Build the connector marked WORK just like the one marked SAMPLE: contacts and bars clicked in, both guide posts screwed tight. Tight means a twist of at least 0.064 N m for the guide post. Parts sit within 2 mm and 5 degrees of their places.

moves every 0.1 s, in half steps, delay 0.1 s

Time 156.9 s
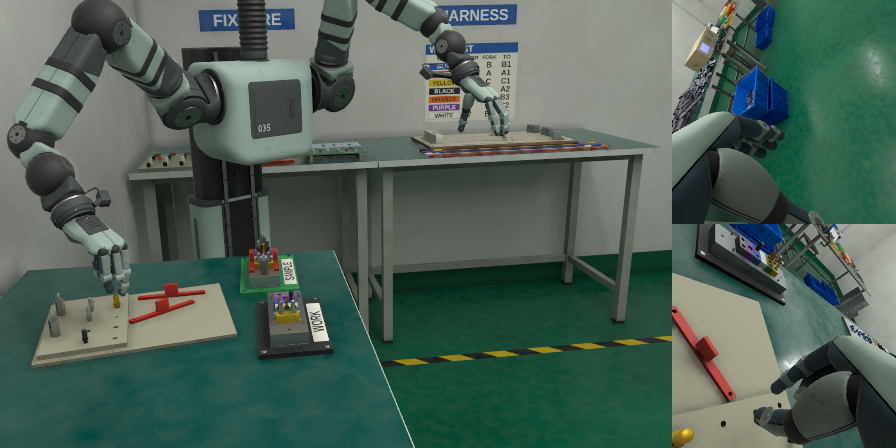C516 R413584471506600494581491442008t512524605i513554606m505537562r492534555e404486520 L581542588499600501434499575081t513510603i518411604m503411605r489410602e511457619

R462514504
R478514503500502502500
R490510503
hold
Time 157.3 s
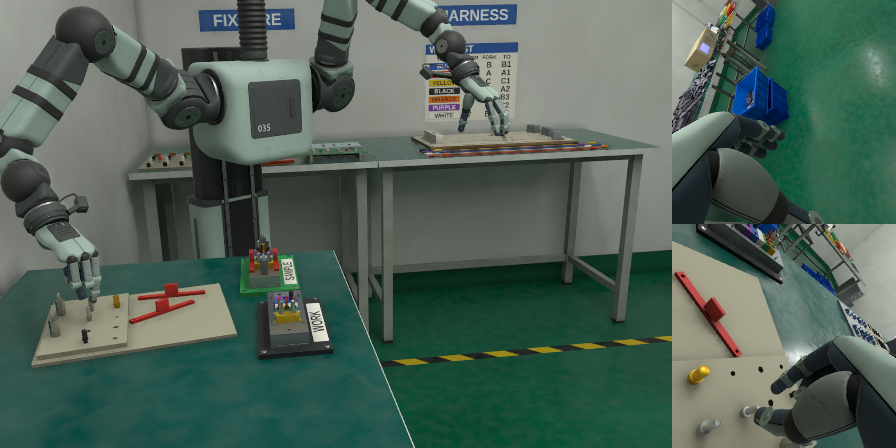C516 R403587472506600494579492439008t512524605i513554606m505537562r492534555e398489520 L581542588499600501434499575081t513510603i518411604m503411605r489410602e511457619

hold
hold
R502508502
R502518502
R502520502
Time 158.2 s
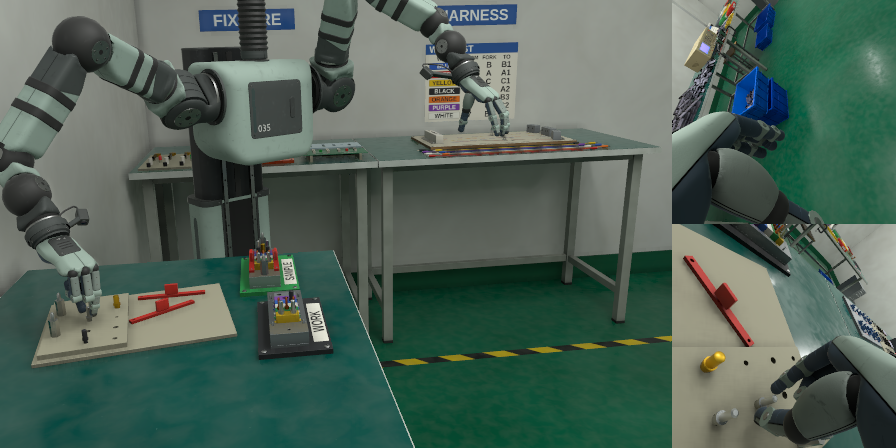C516 R403592472506600494579492439008t512524605i513554606m505537562r492534555e397493519 L581542588499600501434499575081t513510603i518411604m503411605r489410602e511457619

Rt500503500i500496500
Rt500507500i500494500
Rt501506499i501493498m500500499r500500499
Rt500502499i500497499m500500501r500500501
Rt500501499i500498499m500500501r500500501
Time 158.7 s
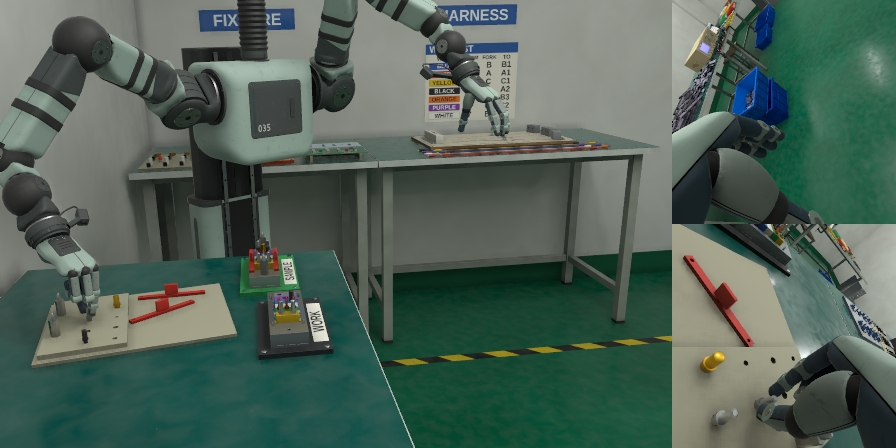C516 R403592472506600494579492439000t512529605i513548606m505537562r492534555e397493519 L581542588499600501434499575081t513510603i518411604m503411605r489410602e511457619

Ri500501500
Rt501505499i501496499m500500498r500500498
Rm500500497
hold
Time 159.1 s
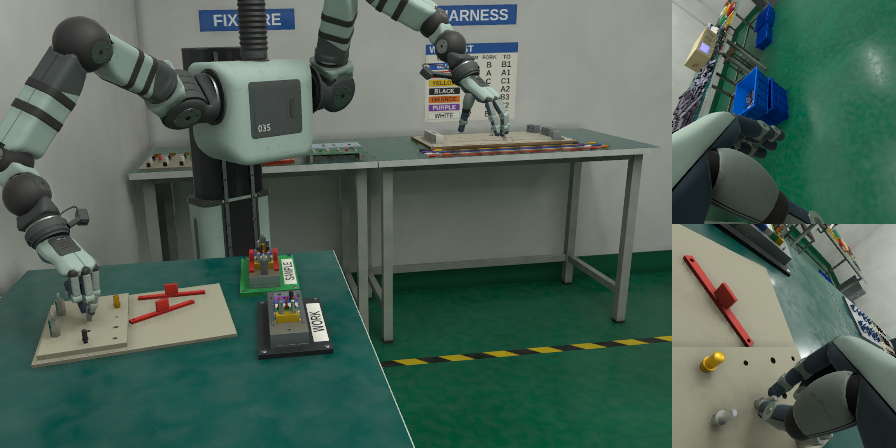C516 R403592472506600494579492439000t513531604i514547605m505537562r492534555e397493519 L581543588499600501434499575081t513510603i518411604m503411605r489410602e511457619

Rt500503499m500500497r500500498
Rm500500497r500500498
Ri500496499r500500498
R502496502m500500498r500500498
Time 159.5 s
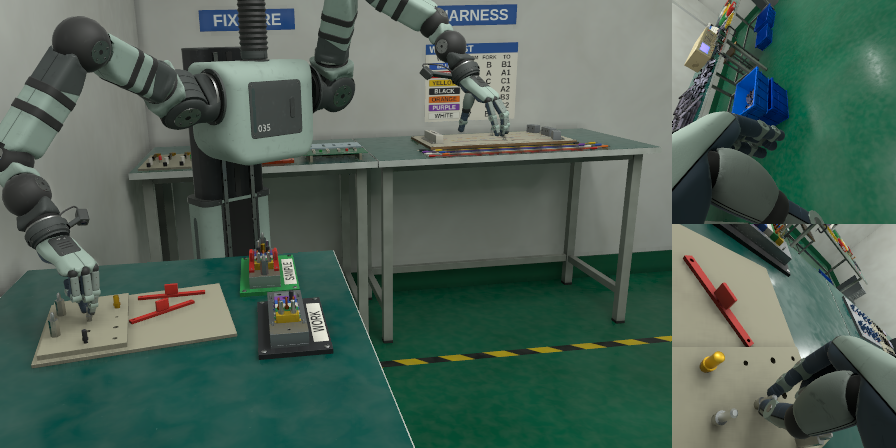C516 R403592472506600494579492439000t513531604i514547605m505537559r492534553e397493519 L581542588499600501434499575081t513510603i518411604m503411605r489410602e511457619

R502492502
R500486504
R502480504
R522476505500498498500
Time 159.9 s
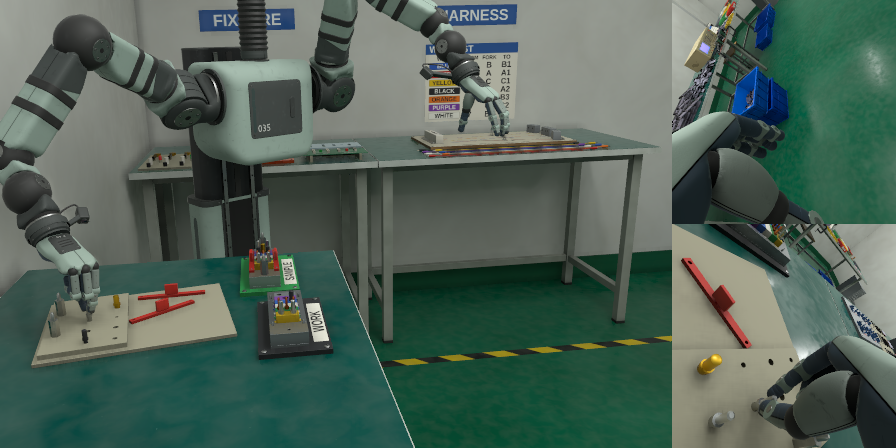C516 R403591472506600494579492439000t513531604i514546605m505537557r492534551e397492519 L581543588499600501434499575081t513510603i518411604m503411605r489410602e511457619

R546476504500494498500
R572478506500492500500
R594482507500488500500
R604484509500486500500
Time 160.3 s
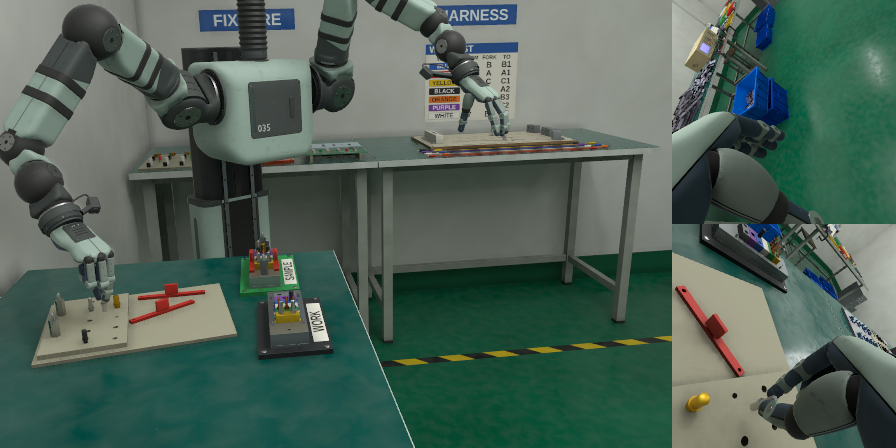C516 R414586472506600494581492442000t513531604i514546605m505537557r492534551e406486520 L581542588500600501434499575081t513510603i518411604m503411605r489410602e511457619

R606486510500486500500
R604486509500486500500
R604486509500486500500
R606484508500486500500
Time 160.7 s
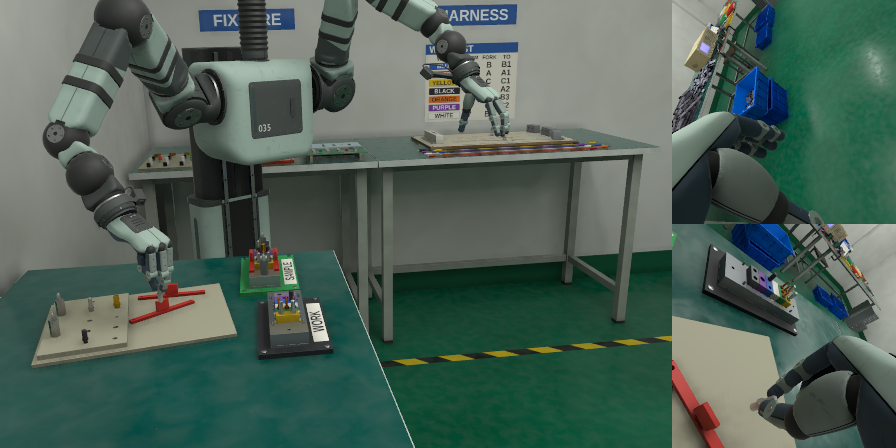C516 R437583474507600495587492451000t513531604i514546605m505537557r492534551e419482521 L581543588500600501434499575081t513510603i518411604m503411605r489410602e511457619

R606484508500488498500
R606486510500488498500
R604486509498486500500
R600486507498486500500
